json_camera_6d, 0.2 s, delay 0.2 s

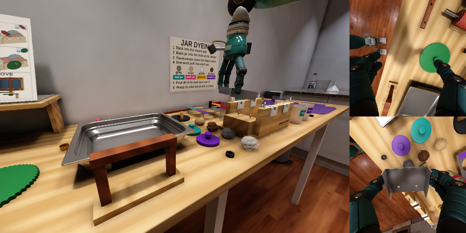R 186 -99 422, -1 95 30, 0 -30 95, 93, tips 0 -57 146, 12 53 146, -12 53 146. L -299 35 78, -15 96 23, -74 -26 63, 114, tips 0 66 146, 12 -65 146, -12 -65 146. Base. Head -46 17. Camera 1081, 0 -96 -30
{"right": {"position": [0.186, -0.099, 0.422], "rotation": [-1.000, -0.006, -0.007, -0.005, -0.304, 0.953], "gripper": 0.093, "thumb": [0.000, -0.057, 0.146], "index": [0.012, 0.053, 0.146], "middle": [-0.012, 0.053, 0.146]}, "left": {"position": [-0.299, 0.035, 0.078], "rotation": [-0.661, 0.076, -0.747, -0.737, -0.258, 0.625], "gripper": 0.114, "thumb": [0.000, 0.066, 0.146], "index": [0.012, -0.065, 0.146], "middle": [-0.012, -0.065, 0.146]}, "base": [0.000, 0.000, 0.000], "head": [-0.800, 0.300]}

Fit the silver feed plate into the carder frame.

{"right": {"position": [0.216, -0.102, 0.440], "rotation": [-0.957, 0.079, -0.279, -0.289, -0.301, 0.909], "gripper": 0.079, "thumb": [0.000, -0.020, 0.142], "index": [0.012, 0.022, 0.144], "middle": [-0.012, 0.025, 0.145]}, "left": {"position": [-0.298, 0.035, 0.079], "rotation": [-0.660, 0.076, -0.747, -0.737, -0.258, 0.625], "gripper": 0.114, "thumb": [0.000, 0.066, 0.145], "index": [0.012, -0.065, 0.146], "middle": [-0.012, -0.065, 0.146]}, "base": [0.000, 0.000, 0.000], "head": [-0.800, 0.300]}
